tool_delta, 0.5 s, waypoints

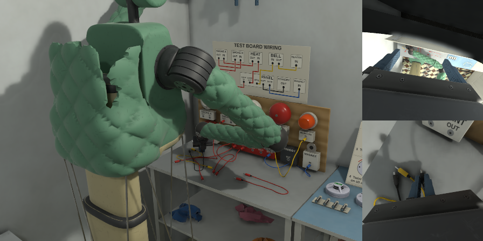R 69 905 1980, -4 82 57, 100 0 6, 11. L 331 108 2017, 0 100 0, 76 0 -65, 110. Camera 921, -2 34 94, 100 6 0

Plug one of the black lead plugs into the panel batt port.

R512498478499500501489 L500500500
